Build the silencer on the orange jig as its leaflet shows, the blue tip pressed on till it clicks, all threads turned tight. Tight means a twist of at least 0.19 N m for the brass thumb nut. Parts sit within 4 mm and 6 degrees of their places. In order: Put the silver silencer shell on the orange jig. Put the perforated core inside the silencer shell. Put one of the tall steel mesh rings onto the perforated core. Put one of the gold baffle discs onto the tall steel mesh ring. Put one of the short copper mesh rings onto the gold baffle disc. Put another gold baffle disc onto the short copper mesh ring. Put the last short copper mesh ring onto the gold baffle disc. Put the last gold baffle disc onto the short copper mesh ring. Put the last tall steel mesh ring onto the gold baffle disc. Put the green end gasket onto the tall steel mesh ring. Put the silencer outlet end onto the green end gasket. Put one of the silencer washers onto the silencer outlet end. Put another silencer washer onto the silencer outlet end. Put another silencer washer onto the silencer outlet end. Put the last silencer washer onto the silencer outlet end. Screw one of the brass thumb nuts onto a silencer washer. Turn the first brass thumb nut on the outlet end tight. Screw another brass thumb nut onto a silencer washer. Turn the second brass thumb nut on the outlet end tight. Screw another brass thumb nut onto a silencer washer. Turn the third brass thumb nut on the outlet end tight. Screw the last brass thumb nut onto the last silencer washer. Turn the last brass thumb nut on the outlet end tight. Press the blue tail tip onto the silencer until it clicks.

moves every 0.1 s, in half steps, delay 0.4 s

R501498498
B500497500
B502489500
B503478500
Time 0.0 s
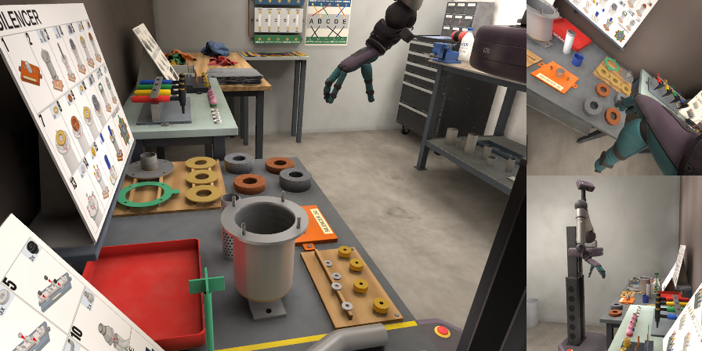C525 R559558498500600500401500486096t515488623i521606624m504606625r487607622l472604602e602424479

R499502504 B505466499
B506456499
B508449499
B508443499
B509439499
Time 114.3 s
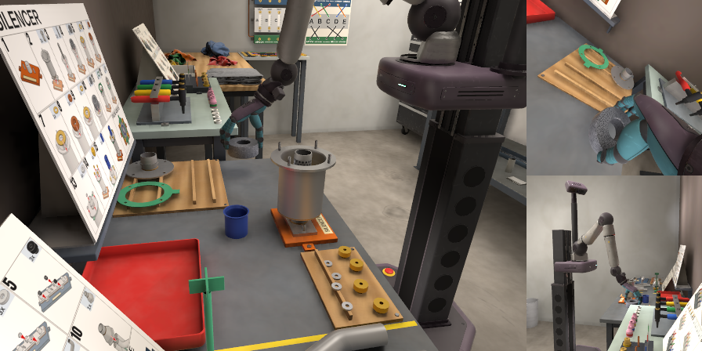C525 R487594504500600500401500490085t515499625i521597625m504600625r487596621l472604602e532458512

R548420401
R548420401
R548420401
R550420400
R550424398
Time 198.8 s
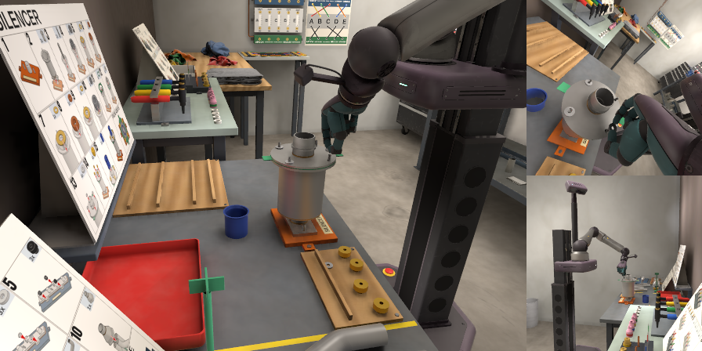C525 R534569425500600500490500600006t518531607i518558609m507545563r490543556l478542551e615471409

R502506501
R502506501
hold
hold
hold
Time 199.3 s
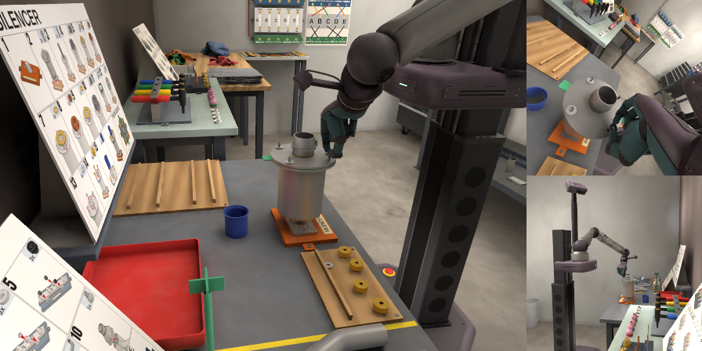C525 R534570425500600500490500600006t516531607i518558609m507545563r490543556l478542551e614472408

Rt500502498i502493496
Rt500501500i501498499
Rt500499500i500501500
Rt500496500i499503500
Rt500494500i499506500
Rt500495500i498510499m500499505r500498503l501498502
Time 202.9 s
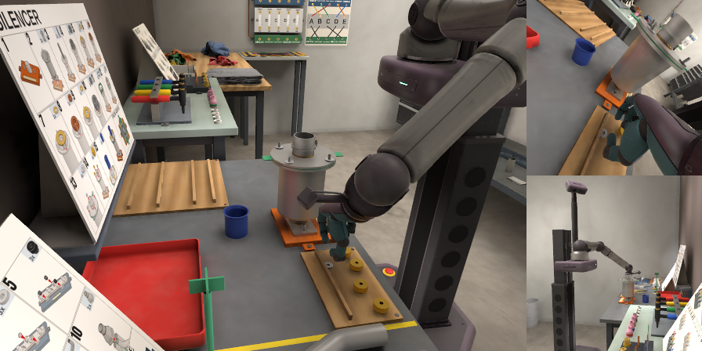C525 R533609396499600500481500598016t517525607i517568608m507544574r490540566l478539560e605504401

R503510497
R505524494
R505540494
R503546497
R504542499
R502534501
hold
R501508502
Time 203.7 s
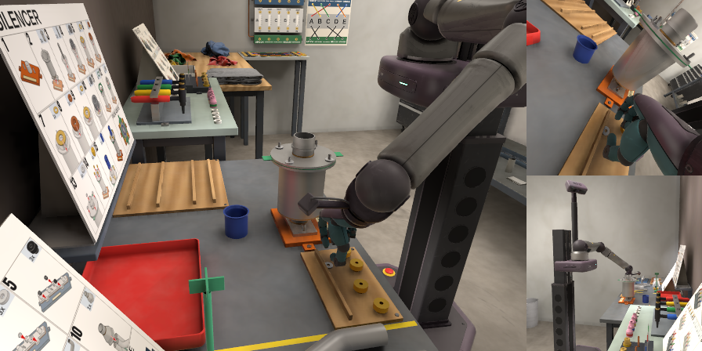C525 R533612395499600500481500598016t517525607i517568608m507544574r490540566l478539560e604507401

hold
hold
Rt501505500i501495500
hold
Ri500495500
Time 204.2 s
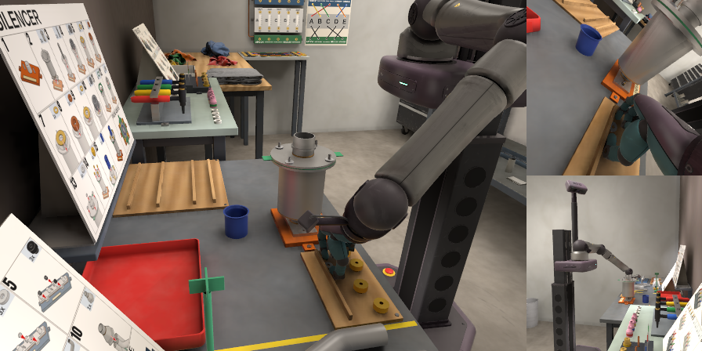C525 R534618395499600500481500598016t517525607i517568608m507544574r490540566l478539560e603511401

Rt500502499i500495500
Ri501495500
Rt500502500i501495500
Rt500503500i501495500
Rt500500499i500499500
Rt500502498i500497498m500500499r500500499l500500499
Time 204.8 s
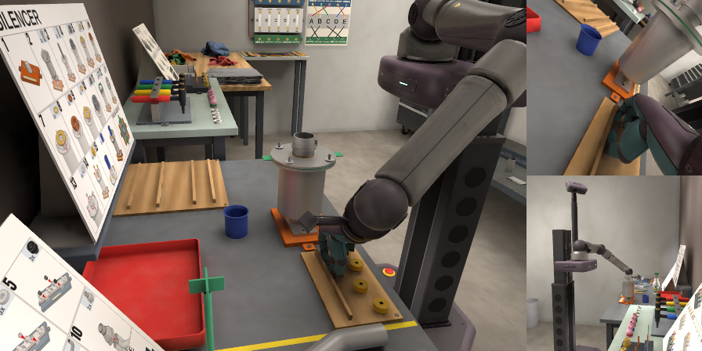C525 R534618395499600500481500598008t518530607i518562608m507544574r490540566l478539560e603511401

Rt500503498m500500497r500500497l501500497
Rt500504499i500496498
Rm500500497r500500497l501501497
Ri501495498m500500497r500500497l501500497
Rm500500497r500500497l500500498
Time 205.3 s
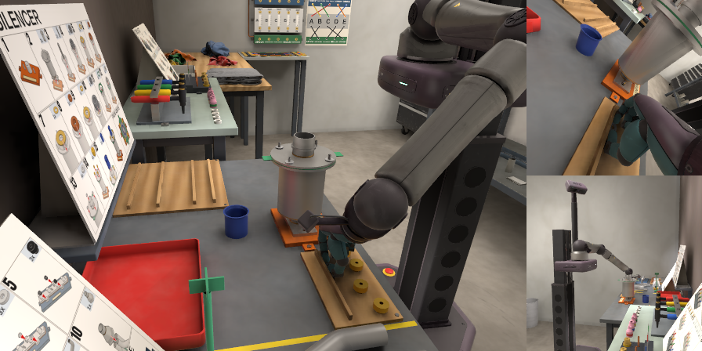C525 R534618395499600500481500598006t518530606i518559608m507544574r490540566l478539559e603511401

Rm500500497r500500497l500500498
hold
R501500504t500504498i501494497m500500497r500501498l500501498
R503488503t500505497i501493496m500500497
R505470503r500501498
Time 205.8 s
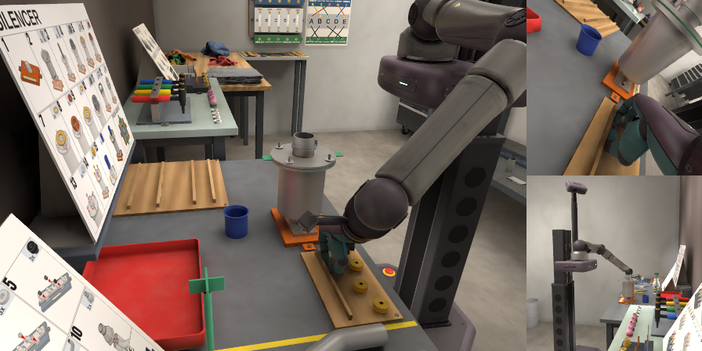C525 R534618395499600500481500598005t518532607i518560608m507544569r490540561l479539555e603511401

R503436503t500506497i501492497m500501498l500501499
R502404508r499501499l500501499
R501378512500498500500t500505497i501493497r499501499l500501499e532416503
R502364514500496500500t500503498i501495497r499501499e538410508
R501358516500496500500m500500501r500501500l500500501
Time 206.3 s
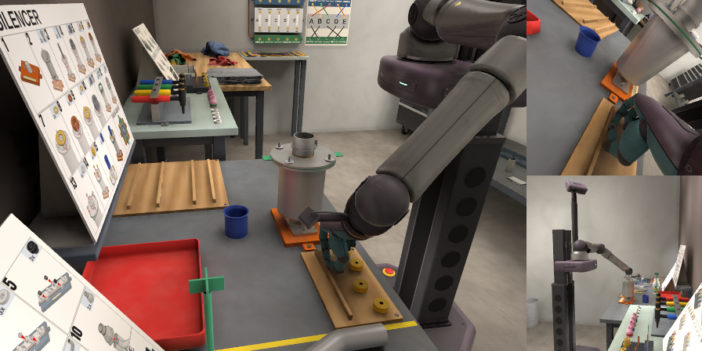C525 R534615395499600500481500598004t518532607i518559608m507544564r491541558l479540552e603510401

R501356518500496500500
R500360529500494500500t499504497i501494497
R498364544500490500500l501500499
R497378568502482499500t500505497i502493497m500500499r500501499
R495394591502476499500t500506497i502492496e541414540
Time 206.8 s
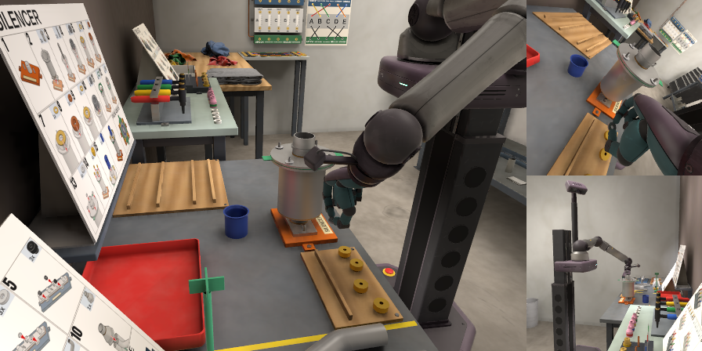C525 R534590397499600500479500598005t518532607i518559608m507545564r490542557l478541552e610493402

R493414610502470499500e544420543
R493432625500468500500m500500499
R491456634500464500500
R491478640501462502500
R492504636501464502500
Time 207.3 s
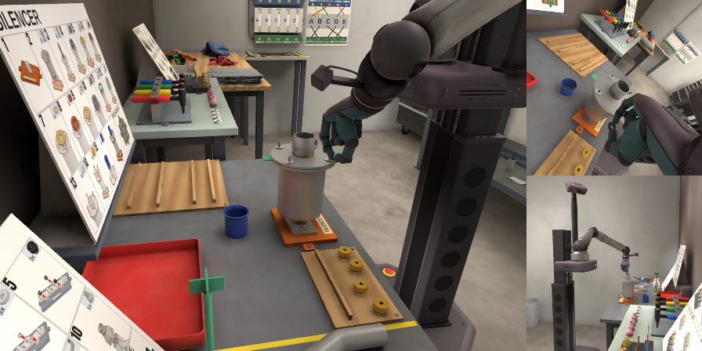C525 R533564409500600499469500595004t518532607i519559609m507545564r490543556l479541551e617472409

R493524625501468502500
R495538591502476501500
R497540555
R499530525
R499516511500498500500
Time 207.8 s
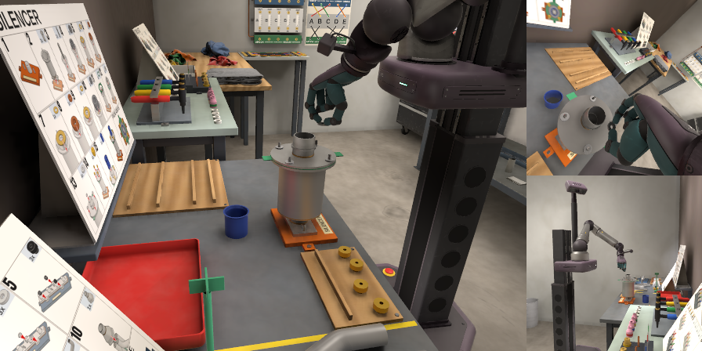C525 R531557436500600499445501584004t518532607i519559609m507545563r490543556l479541551e621456418

hold
R501500502
hold
hold
hold
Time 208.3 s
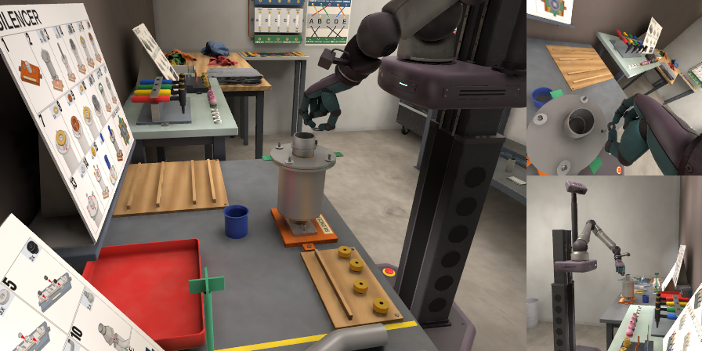C525 R530564445500600500438500579004t518532607i519559609m507545563r490543556l479541551e617456417

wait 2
R503508503
R506518507
R504524507
R504524505
R501520502
R501516502
R501512502
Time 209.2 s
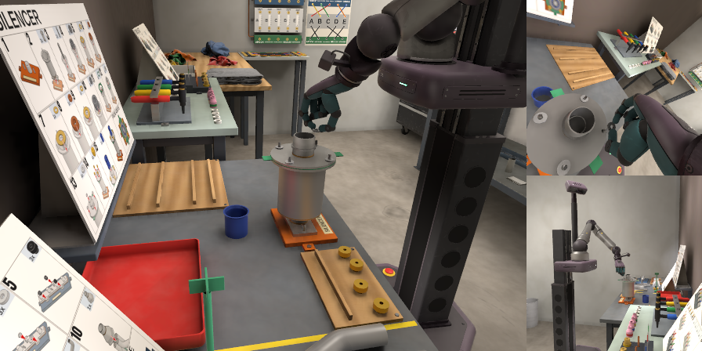C525 R530565446500600500438500579004t518532607i519559609m507545563r490543556l479541551e616456417

R501510502
R501508502
R501508502
R501506502
R501506502
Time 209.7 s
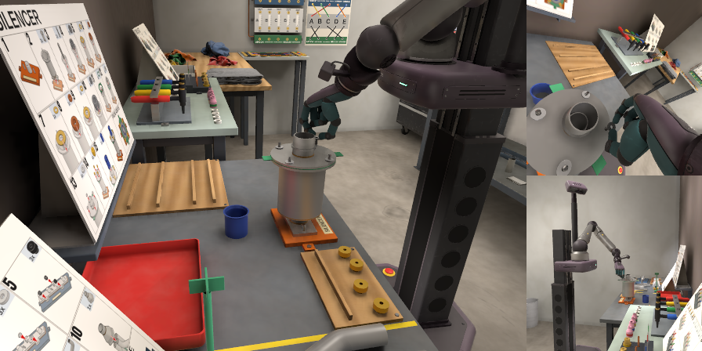C525 R531569446500600500438500579004t518532607i519559609m507545563r490543556l479541551e615458415

hold
hold
hold
Rt501505497i500494497
Rt500502499i500498499
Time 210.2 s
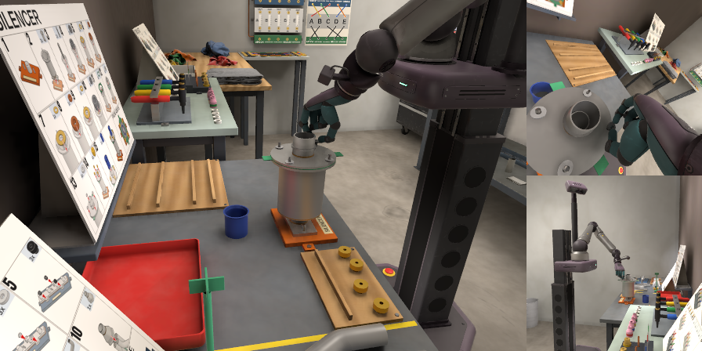C525 R530571446500600500438500579004t518532607i519559609m507545563r490543556l479541551e614460414

Rt500499500i500501500
Rt500496501i501503500
Rt500494501i500506500
Rt500494500i499510499m500499505r500498503l500500503
Rt499496499i498507499m500498507r500499503l500499503
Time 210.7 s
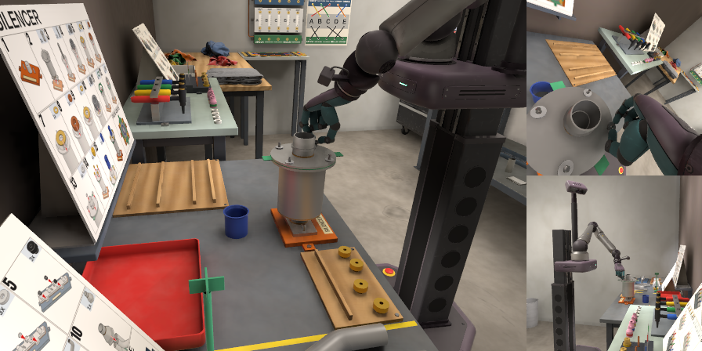C525 R530571446500600500438500579005t518532607i519559609m507545563r490543556l479541551e614460414

Rm500498507r500498507l501498506
Rm500500506r500499505l500498504
Rm499501504r500500504l500500503
R501498502m499501503r500500502l500500502
R501492502r500500502
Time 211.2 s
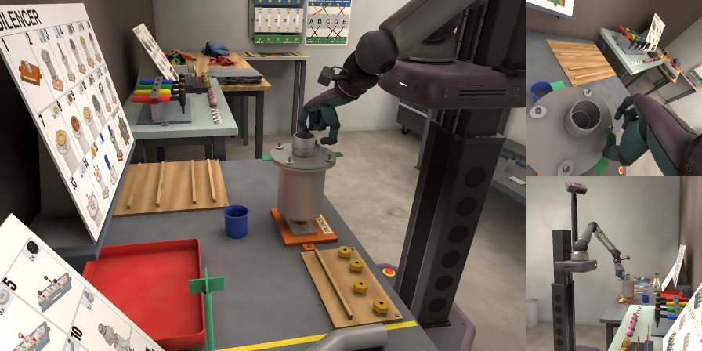C525 R530571446500600500438500579016t517525607i518568608m507543568r490542559l478541554e614460414

R501486502m500500501
R501482502r500499501l500500501
R501480504
hold
R501492502
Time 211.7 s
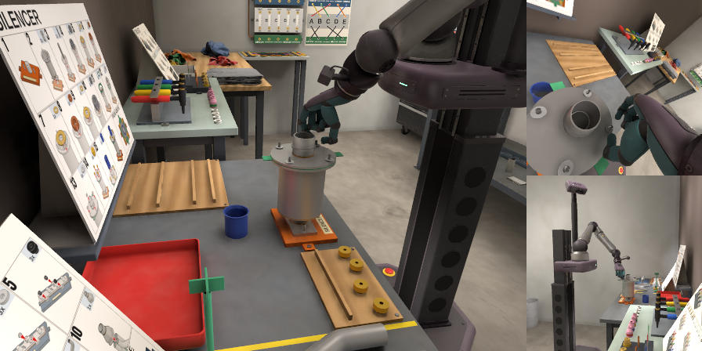C525 R530571446500600500438500579016t517525607i517569608m506543574r490541565l479539559e614460414

hold
Rt500501500
R501498502
hold
R501494502
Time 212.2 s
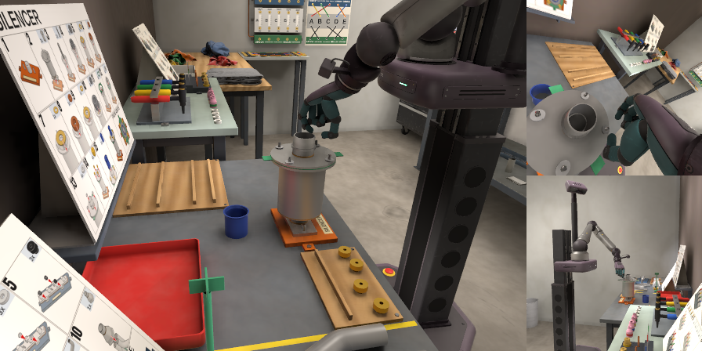C525 R530568446500600500438500579016t517525607i517569608m506543574r490540566l478539559e615458416

R501486502
R501470502
R501454502
R501448504
R501454504
R501468502
R501482502
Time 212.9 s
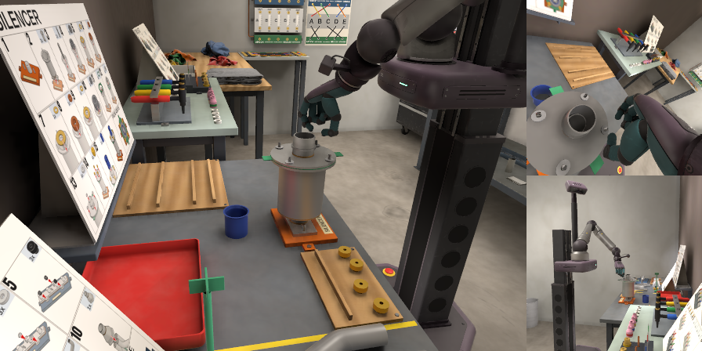C525 R530566446500600500438500579015t517526607i517569608m506543574r490540566l478539559e616456417

hold
hold
hold
hold
Rt501497504i500504506m500500505
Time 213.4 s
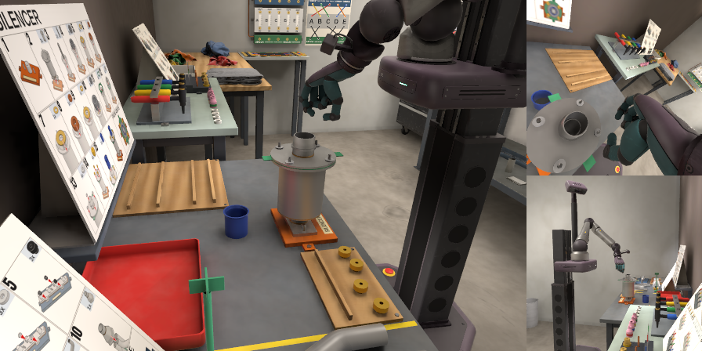C525 R530558446500600500438500579015t517526607i517569608m506543574r490540566l478539559e620452421

Rt501488513i500515515m499504522
Rt502474517i501528516m499525542
Rt500468512i504530509m500549543
Rt499476504i503519502m501557527
Rt497488499i505508499m501536508
Rt497495498m501519500
Rt498498499i503501500
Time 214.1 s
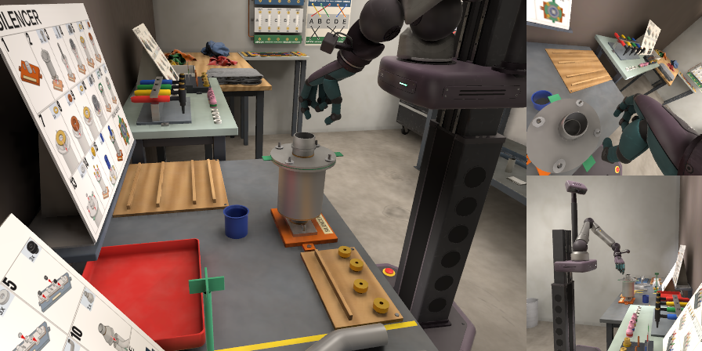C525 R530557446500600500438500579039t518513620i517586623m505548598r490540566l478539559e620451421

hold
Re487482512
Re470462525
Re455446538
Re450444542
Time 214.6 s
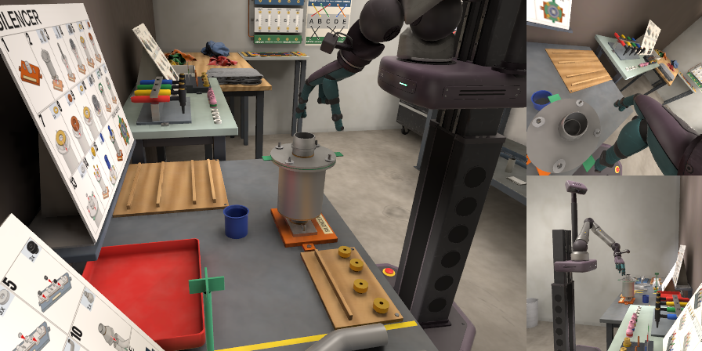C525 R530557446500600500438500579096t515488623i523606624m506605625r490540566l478539559e620451421

Re446446545
Re444450545
Re443454546
Rt500505502i500498501m500497501e443458546
R502496493500496500500t500515501i500488501m500487500e459468539
